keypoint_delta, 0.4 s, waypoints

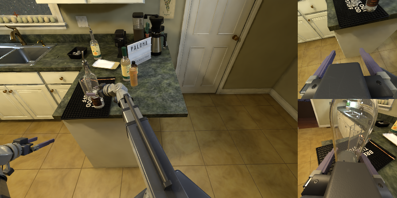R -349 554 673, -83 36 42, 45 0 90, 68. L -530 628 374, 7 67 74, 100 1 -10, 80. Camera 688, 0 68 73, 100 0 0

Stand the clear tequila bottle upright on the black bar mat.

R501501500494499489504501510 L500500499501499501501500501
